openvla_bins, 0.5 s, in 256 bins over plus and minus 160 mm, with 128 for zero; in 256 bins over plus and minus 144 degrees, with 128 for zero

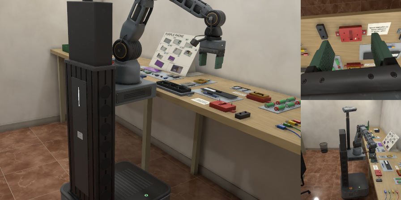R 256 -153 1248, -4 96 29, -68 -24 70, 70. Base. Camera 422, 4 -96 -29

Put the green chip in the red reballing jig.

187 129 201 128 128 128 190 128 128 128
